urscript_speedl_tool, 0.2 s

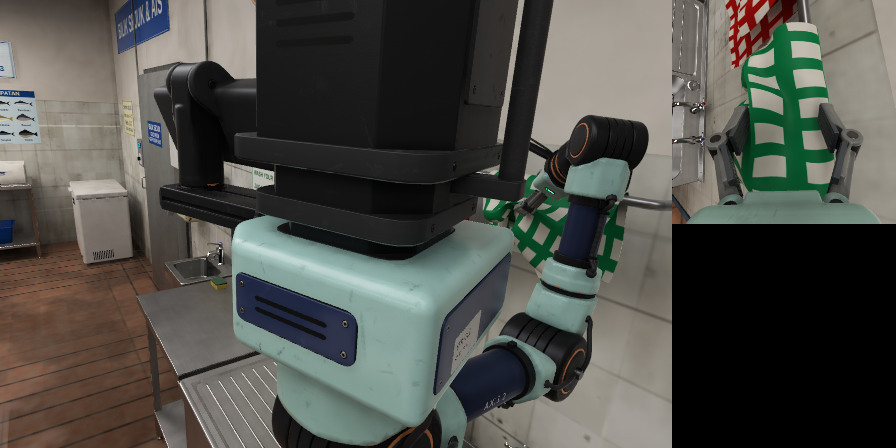R 382 137 775, 7 46 89, 56 -75 34, 72. Base. Camera 985, 1 27 96, 100 -4 0

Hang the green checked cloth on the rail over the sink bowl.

speedl(in_tool([-0.031, -0.111, -0.025, -0.03, 0.17, 0.08]), a=5)
rq_move(63)
set_base([0.000, 0.000, 0.00])
